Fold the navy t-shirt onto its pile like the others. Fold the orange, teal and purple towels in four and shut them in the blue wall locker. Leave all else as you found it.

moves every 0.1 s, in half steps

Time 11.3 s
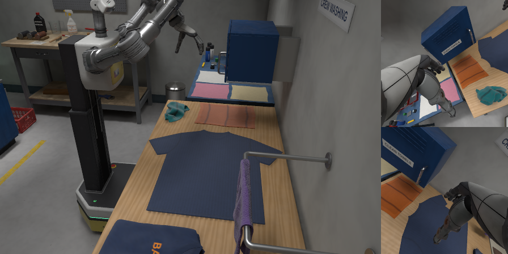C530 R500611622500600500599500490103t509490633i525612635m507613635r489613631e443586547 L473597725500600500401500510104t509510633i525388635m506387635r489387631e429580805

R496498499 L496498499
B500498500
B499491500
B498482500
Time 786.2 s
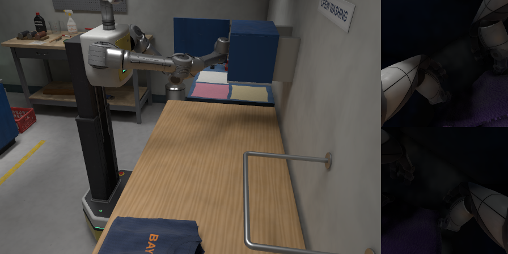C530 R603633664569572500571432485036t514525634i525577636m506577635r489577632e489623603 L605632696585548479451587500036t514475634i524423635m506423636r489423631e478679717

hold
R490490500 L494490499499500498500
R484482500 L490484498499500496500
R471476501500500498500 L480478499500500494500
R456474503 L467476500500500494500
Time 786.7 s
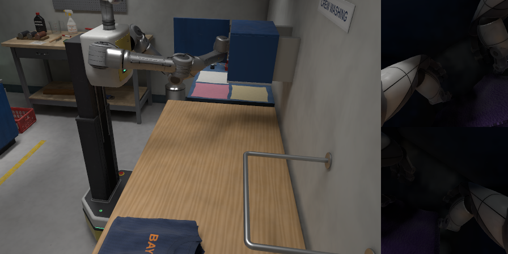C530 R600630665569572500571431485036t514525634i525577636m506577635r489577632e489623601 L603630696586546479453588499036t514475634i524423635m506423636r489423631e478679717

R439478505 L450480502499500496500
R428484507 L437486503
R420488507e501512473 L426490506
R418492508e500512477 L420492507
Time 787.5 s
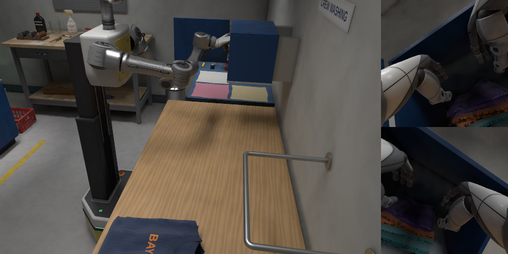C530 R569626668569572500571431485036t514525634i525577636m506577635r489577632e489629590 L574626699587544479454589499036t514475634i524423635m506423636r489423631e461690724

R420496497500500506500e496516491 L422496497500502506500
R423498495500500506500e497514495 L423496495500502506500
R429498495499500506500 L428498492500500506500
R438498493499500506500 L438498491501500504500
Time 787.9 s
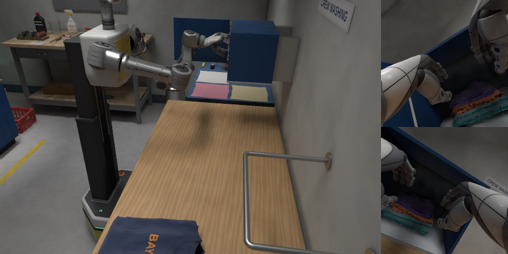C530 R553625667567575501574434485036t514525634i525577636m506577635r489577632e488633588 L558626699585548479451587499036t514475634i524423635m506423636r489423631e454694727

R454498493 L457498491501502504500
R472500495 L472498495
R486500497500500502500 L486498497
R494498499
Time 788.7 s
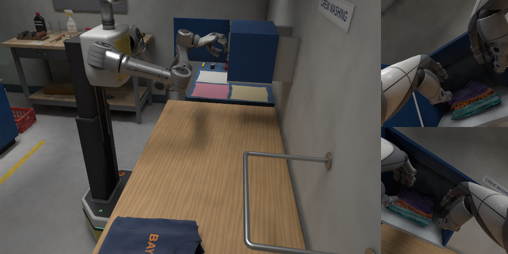C530 R546626666565576501575436485036t514525634i525577636m506577635r489577632e488635587 L551626697584550479449586500036t514475634i524423635m506423636r489423631e451695728

R469508461500496502500e496512460 L480512472505506505500
R458514444499494504500e492518442 L473520460506510508500
R451520432499494504500e486528433 L468528449510512511500
R449524425499494506500e479532427 L465534442509514513500
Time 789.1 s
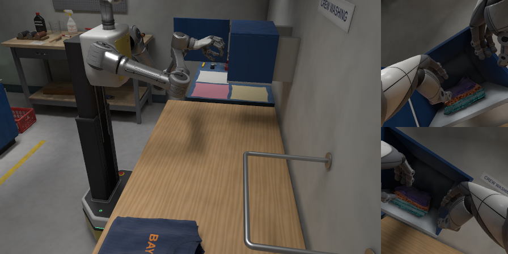C530 R538629656563577503577437488036t514525634i525577636m506577635r489577632e486639576 L546631690580556476445583507036t514475634i524423635m506423636r489423631e449695729

R457528425499494506500e476532424 L466540440509512513500
R467530426500496508500e471530425 L468544440509512515500
R475534426502500509500e469530428 L472546439511510515500
R479536427504502509500e465530434 L474548440510508517500
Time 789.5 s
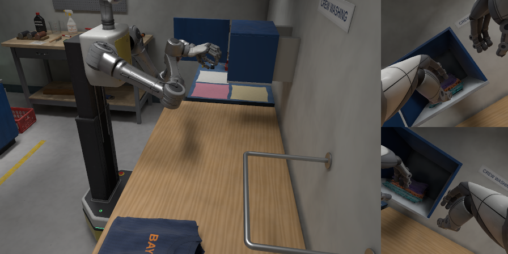C530 R531636640559580505580441491036t514525634i525577636m506577635r489577632e480646560 L540641677572565475438576518036t514475634i524423635m506423636r489423631e446697726

R479540429504504509500e463532435 L474554440510508517500
R481540429504504509500e458530436 L472554439510508517500
R482544432503504511500e454528435 L474558440510508517500
R484546432503502511500 L476562440510508517500
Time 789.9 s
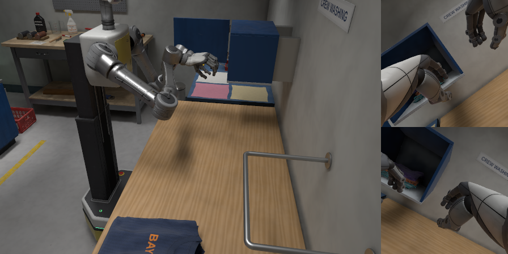C530 R527645625553584506584448487036t514525634i525577636m506577635r489577632e471652546 L534654664562575476430566527036t514475634i524423635m506423636r489423631e444699721

R486548433502502509500 L476566438510508517500
R486552435502504509500 L478568439510508517500
R487554435504504509500e439520439 L480570439510508517500
R489556437504504509500e439514439 L482572440510508517500e496504484
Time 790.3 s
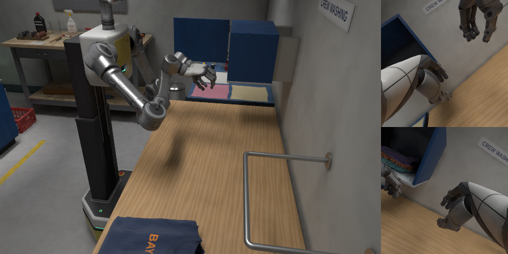C530 R525656611548588507587454484036t514525634i525577636m506577635r489577632e458658532 L529669651551584479424555535036t514475634i524423635m506423636r489423631e441701715

R491552444504504507500e443512449 L483568444508508516500e506498501
R493546455502502507500 L486562455507506514500e509496504
R495534470501502504500 L491544471504504509500e504498499
R496522483501502502500 L494526482503504505500
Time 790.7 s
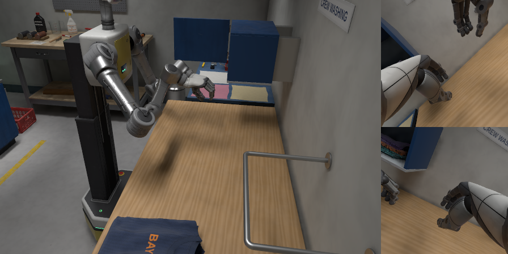C530 R523667601543590508589459481036t514525634i525577636m506577635r489577632e448660523 L527683641542589482421545541036t514475634i524423635m506423636r489423631e441701714

R498508493 L496510493501502502500
L498502500
hold
hold
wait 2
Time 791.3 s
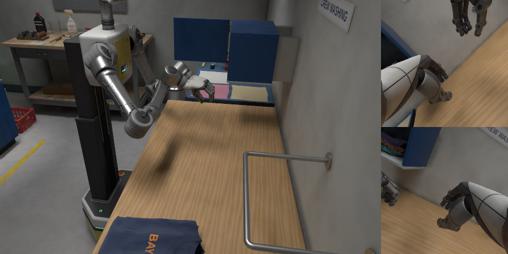C530 R523668600543590509589459481036t514525634i525577636m506577635r489577632e446660522 L526684640540590483421544542036t514475634i524423635m506423636r489423631e441702714

R497498503
R499498506 L499498504
hold
R500498502
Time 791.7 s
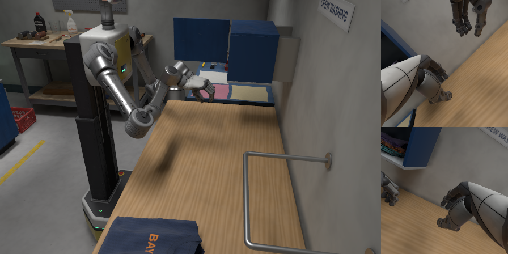C530 R523668600543590509589459481036t514525634i525577636m506577635r489577632e447661523 L526684641540590483421544542036t514475634i524423635m506423636r489423631e441701714

hold
hold
B498502501
B491510502
B482521505
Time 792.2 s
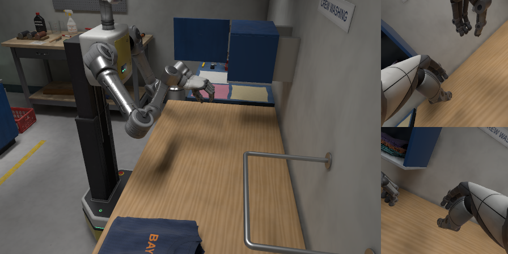C530 R523668601543590509589459481036t514525634i525577636m506577635r489577632e446660525 L526684642540590483420543542036t514475634i524423635m506423636r489423631e440701716

B472532507
B466539509
B462543510
B463542511
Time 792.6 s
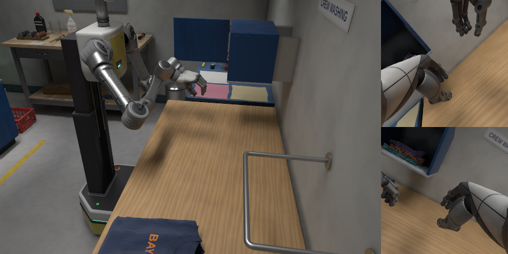C530 R512667624543590510590459484036t514525634i525577636m506577635r489577632e438661544 L514684665541590484419544540036t514475634i524423635m506423636r489423631e426702736

B467538509
B474530507
B482520505
hold
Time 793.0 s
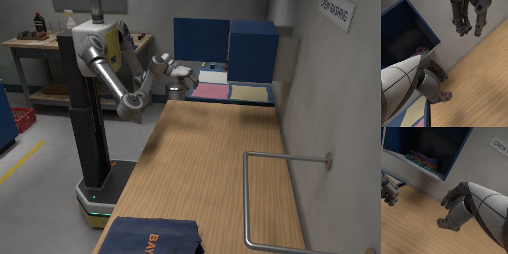C530 R503668642543590510590459485036t514525634i525577636m506577635r489577632e431661560 L504684683541590484419544538036t514475634i524423635m506423636r489423631e415701751

hold
hold
hold
hold
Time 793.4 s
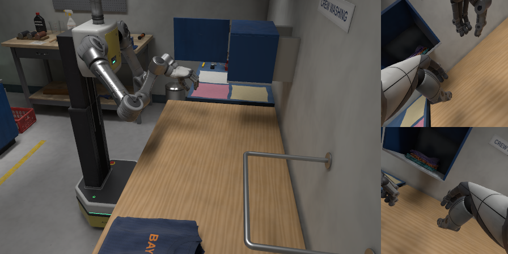C530 R504668641542590511590459485036t514525634i525577636m506577635r489577632e430661560 L505684681541590485418544538036t514475634i524423635m506423636r489423631e415701751

hold
hold
hold
hold
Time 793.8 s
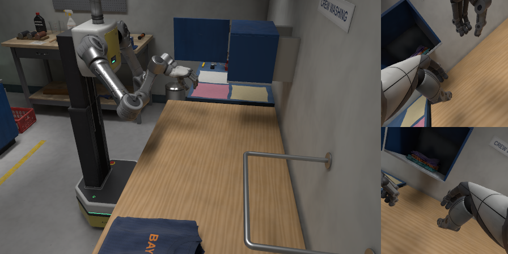C530 R503668642543590511590459485036t514525634i525577636m506577635r489577632e430661561 L504684682541590485419544538036t514475634i524423635m506423636r489423631e415701751

hold
R497502497 L493500502500502498500t500499500m500502499r500501500
R495508488 L489500503503506495500m500501500r500502500
R494518476498498501500 L485504502506512491500t500493499i500503500m500502499
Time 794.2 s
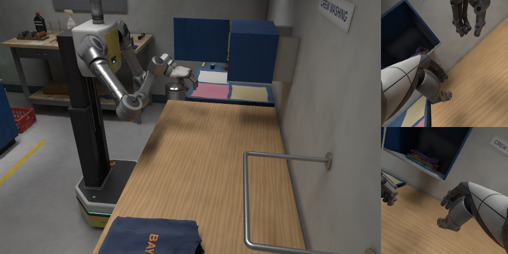C530 R503669641542590511590459485036t514525634i525577636m506577635r489577632e429661559 L503684682542589485420545540035t514475634i524423635m506425635r489424631e414702753

R492528465498496501500 L479506501509516490500t500499500i500502500m500501500
R491536454498496501500 L472508503512520486500t500496500
R490540448498496501500e446490453 L470508505512524484500t500492498i500504499m500503499
R489542446498496501500e445486455 L470508505513526483500t500501500i501500500m500500501
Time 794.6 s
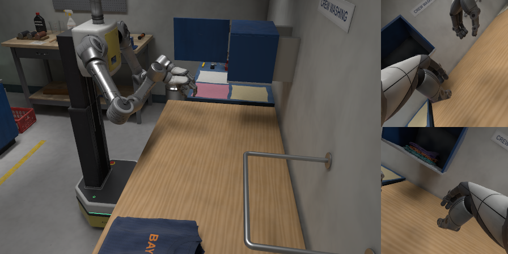C530 R501676631541591510591460489036t514525634i525577636m506577635r489577632e419660551 L499686683549586486432548555027t515469634i524426635m506426635r489425631e411701762

R490542448498496501500e445486457 L469508507513526483500i500499501m500499501
R491542446498496501500e445486464 L469508507512524484500i500498501
R491544446498496501500e447486466 L469506507512524484500
R488544448498496501500e450486469 L467506506513526483500
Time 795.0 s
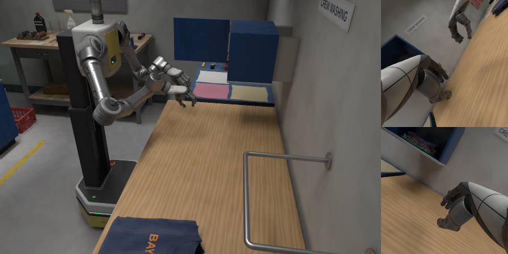C530 R500686619539591510592461493036t514525634i525577636m506577635r489577632e407657543 L493687683557581484449549571031t515472634i525425636m506425636r489425631e408697774

R490542448498496501500 L469506507513526483500
R491536452498496501500 L471504507512524484500
R492532459498496501500 L471504507514524485500
R495522472 L469504507515526483500
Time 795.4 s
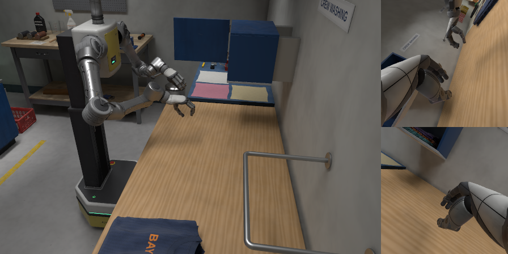C530 R498695609538592510593462496036t514525634i525577636m506577635r489577632e398654538 L487689684563575481470547583031t515473634i525425636m506425636r489425631e408692786

R496512483 L471502509513526483500
R498506493 L471502509512524484500
L471502509512524484500
L471502509513526483500
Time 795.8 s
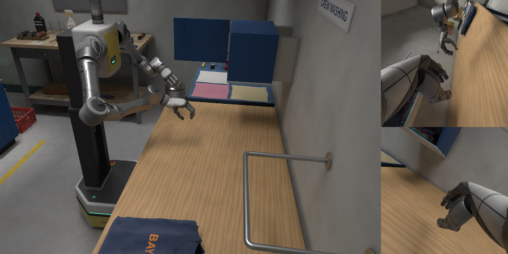C530 R498697606538592510593462496036t514525634i525577636m506577635r489577632e396654537 L481689686569569476491540591031t515473634i525425636m506425636r489425631e409684797

L469502509515526483500
L471502509514524485500
L471502509512524484500
L471500509512526484500
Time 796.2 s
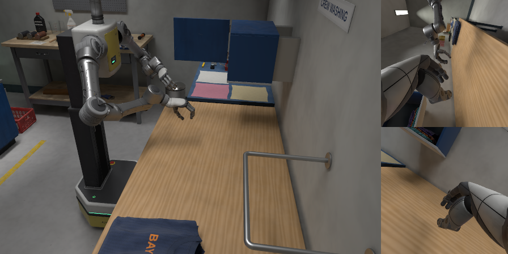C530 R498697606538592510593462496036t514525634i525577636m506577635r489577632e396654537 L475689687572562470513531594031t515473634i525425636m506425636r489425631e411675806

L470500511514526485500
R498498501 L470500511513524483500
L470500511510524484500
L471500517506528485500
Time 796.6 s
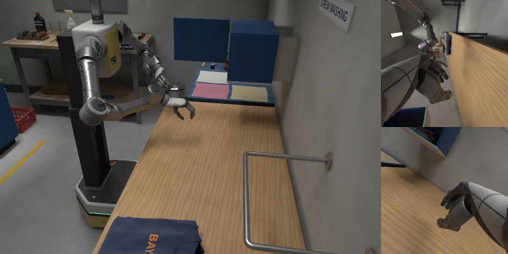C530 R498697607538592510593462496036t514525634i525577636m506577635r489577632e396654537 L469689689573556462533519592031t515473634i525425636m506425636r489425631e414664813

L473498524501528486500
L483500518498518491500
L492500506
hold
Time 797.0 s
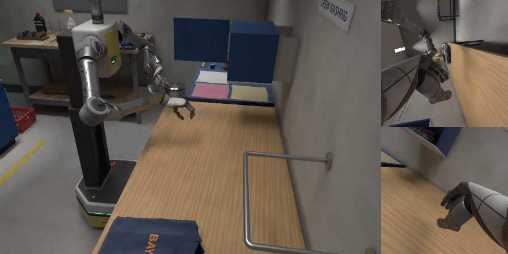C530 R498697607538592510593462496036t514525634i525577636m506577635r489577632e396654537 L465689692571551452547516587031t515473634i525425636m506425636r489425631e414656818

L498498500
hold
hold
L484496523498512493500
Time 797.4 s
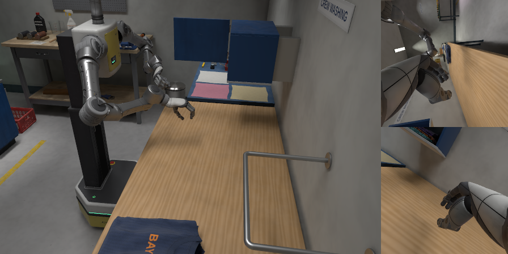C530 R498697607538592510593462496036t514525634i525577636m506577635r489577632e396654537 L465689692571551452547516587031t515473634i525425636m506425636r489425631e414656818

L472492547497524489500
L467490564495528486500
L470488571496530484500
L472486578496530484500
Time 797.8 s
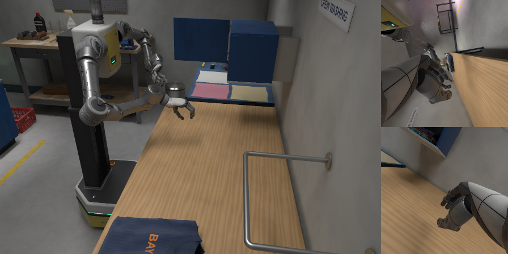C530 R498697607538592510593462496036t514525634i525577636m506577635r489577632e396654537 L459687704565543438564513576031t515473634i525425636m506425636r489425631e408640827

L476482581496530484500
L477482583496528484500
L481480586496528484500
L486478587496530484500
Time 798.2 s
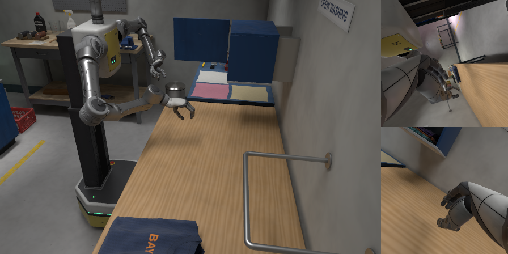C530 R498697607538592510593462496036t514525634i525577636m506577635r489577632e396654537 L453683721555534424579508560031t515473634i525425636m506425636r489425631e403621833

L491476584495530486500
L497474578495528486500
L504472575495526486500
L510466577498518491500
